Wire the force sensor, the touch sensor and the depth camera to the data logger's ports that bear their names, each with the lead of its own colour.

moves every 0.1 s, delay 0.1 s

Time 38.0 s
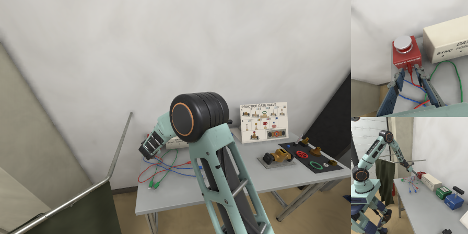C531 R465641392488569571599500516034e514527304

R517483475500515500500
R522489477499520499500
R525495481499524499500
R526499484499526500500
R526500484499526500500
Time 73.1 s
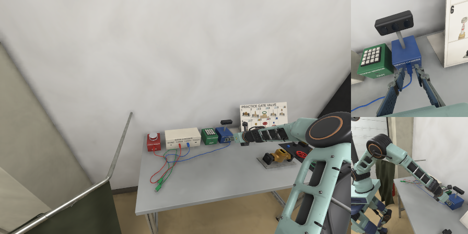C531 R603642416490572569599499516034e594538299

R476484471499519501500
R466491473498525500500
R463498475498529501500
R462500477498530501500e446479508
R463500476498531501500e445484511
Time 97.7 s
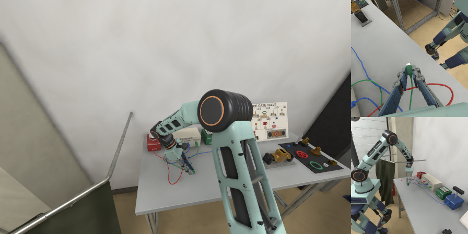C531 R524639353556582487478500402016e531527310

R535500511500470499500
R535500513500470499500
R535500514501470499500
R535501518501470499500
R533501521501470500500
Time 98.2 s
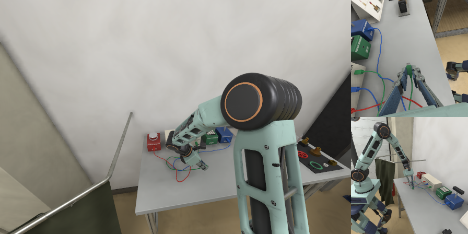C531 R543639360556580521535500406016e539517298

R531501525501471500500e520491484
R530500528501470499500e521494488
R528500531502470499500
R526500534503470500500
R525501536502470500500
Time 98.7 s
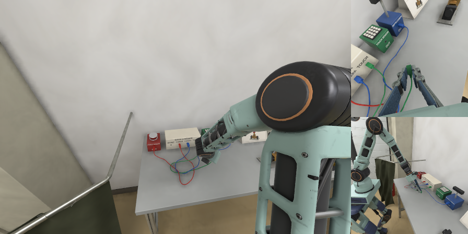C531 R561640374536579549581500441016e550513291

R525501537502470500500
R525502538502470500500
R522503537502472500500e566525503
R514506534503476501500
R506508531503481501500
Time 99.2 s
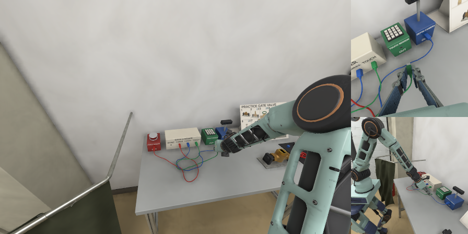C531 R573642393504578562600499494016e572520293

R501508523502487500500
R500506514501493500500
R500502507501497501500
hold
R500500501
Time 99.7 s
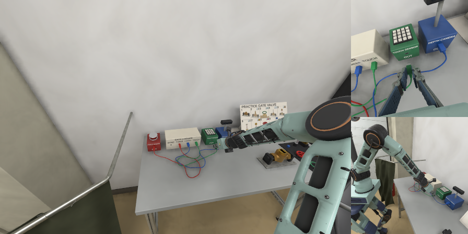C531 R574646403489577563599500516016e585529297

hold
hold
hold
hold
R500500504
R500500509501500499500
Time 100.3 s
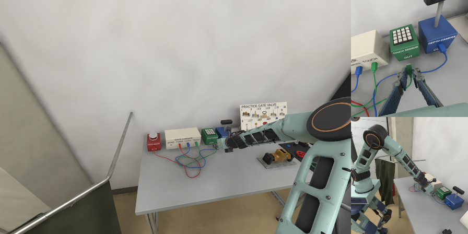C531 R574646403489577563599500516016e586529297

R500500515
R499499519501500499500
R498500517
R498500513
R499499510
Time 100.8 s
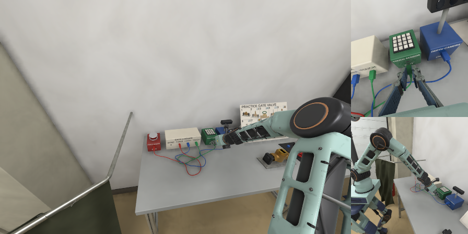C531 R574646411490576564599499516016e582531302

R500500507
R499501506
R500501505
hold
hold
R500501507
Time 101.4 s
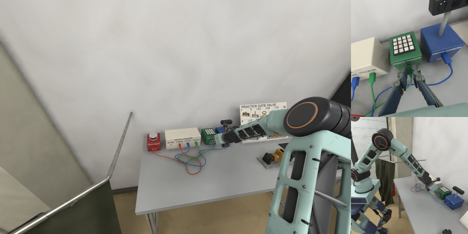C531 R573645413490577564599499516016e580532305

R499500510
R499500512
R498500514
hold
hold
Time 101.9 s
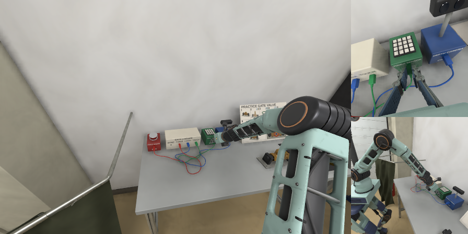C531 R573645415490577563599500516016e577532307

R499500508
R500500505
R500500502
R501500500
R500499499
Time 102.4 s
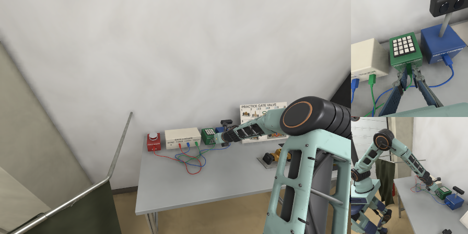C531 R573645414490577564599499516016e578532305

hold
hold
R500499500500500500518
R500499501
hold
hold
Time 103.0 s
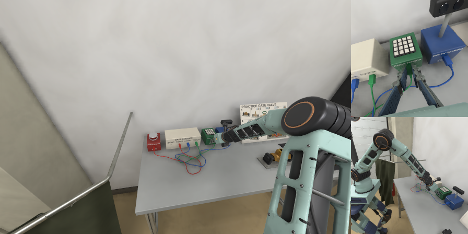C531 R573645414490576564599499516022e579532305

R500501500
hold
hold
hold
R500497497
R501492493
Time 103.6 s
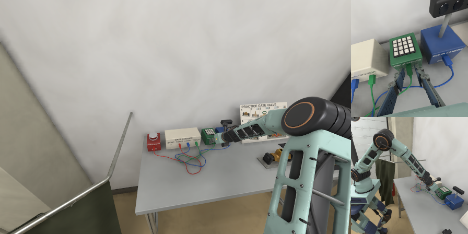C531 R573645414490576564599499516034e579532305

R502485487
R501479482500500500518
R496474474501500500500
R488473468502500501540
R481474464503500501540
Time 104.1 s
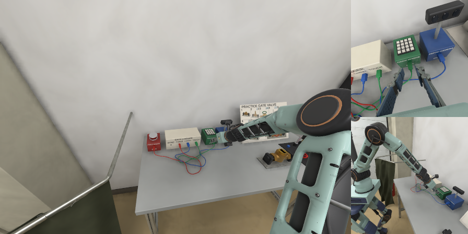C531 R573636406490576565599499516042e578524295

R475476464504500501540
R473478465504500501540
R474480466504499501540
R477483471503499501535
R482486477503499501528e503495474
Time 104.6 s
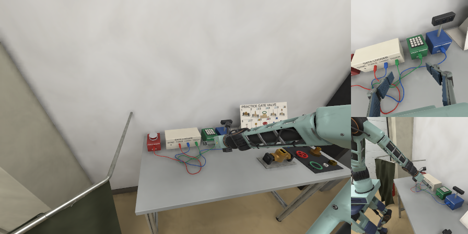C531 R560623386490570570599499515110e580514273

R488491485e505498482
R493495491501500501500e503499489
hold
hold
R500500500
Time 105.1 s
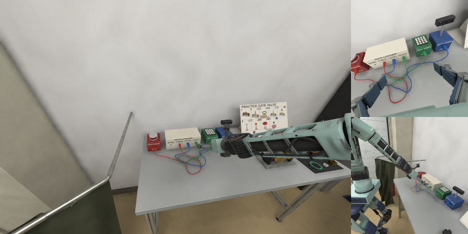C531 R554618379489568573599499515138e581512264

hold
hold
hold
hold
hold
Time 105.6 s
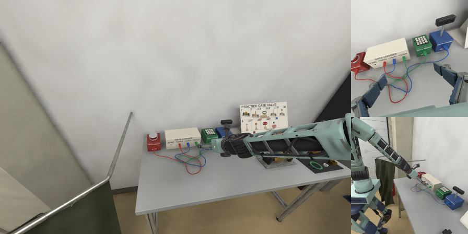C531 R554618379489568572599500516138e581512264

hold
hold
hold
hold
hold
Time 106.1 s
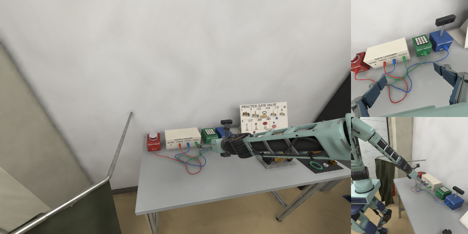C531 R554618379489568572599500516138e581512264

done
